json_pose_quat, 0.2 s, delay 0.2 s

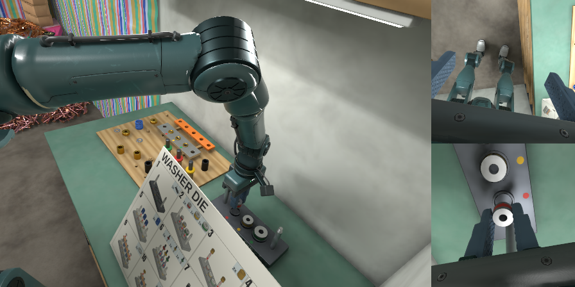R 111 -675 71, 0 0 -100, -43 90 0, 23. L 457 -15 438, 0 0 -100, 0 -100 0, 110. Base. Camera -308 -421 637, 74 -28 -62, -26 -96 12
{"right": {"position": [0.111, -0.675, 0.071], "rotation": [0.001, 0.222, -0.975, 0.002], "gripper": 0.023}, "left": {"position": [0.457, -0.015, 0.438], "rotation": [0.000, 1.000, 0.001, 0.000], "gripper": 0.110}, "base": [0.000, 0.000, 0.000]}

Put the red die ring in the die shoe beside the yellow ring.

{"right": {"position": [0.112, -0.674, 0.056], "gripper": 0.014}}
